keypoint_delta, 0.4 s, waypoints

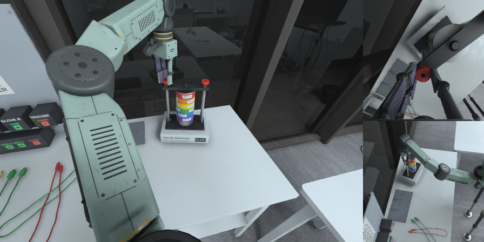R -62 299 589, 0 100 0, 74 0 -68, 27. Base. Head -12 42. Camera 1354, 0 67 74, 100 0 0

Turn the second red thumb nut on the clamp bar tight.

R500500500533500507466500493 B500500500
